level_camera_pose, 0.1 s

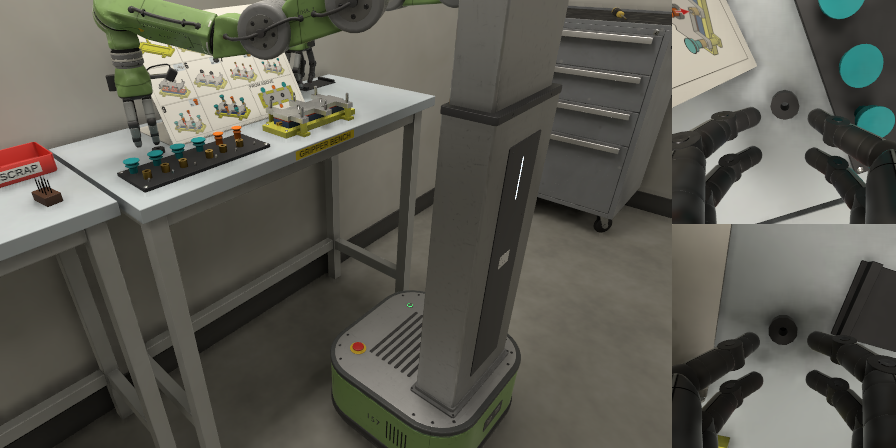R -116 353 1457, 0 100 0, 43 0 90, 37, tips 19 -26 147, 18 27 147, -18 26 147, -18 -26 146. L -424 350 989, 0 100 0, 37 0 -93, 37, tips 18 26 147, 18 -27 147, -18 -26 147, -18 27 147. Base. Camera 1258, -1 51 86, 100 2 0
R471588614500600500543500590037t500500500i500500500m500500500r500500500 L394588497500600500537500407037t500500500i500500500m500500500r500500500 B500500500

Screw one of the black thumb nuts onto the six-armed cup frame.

R471592614500600500547500589037i500500499m500500499
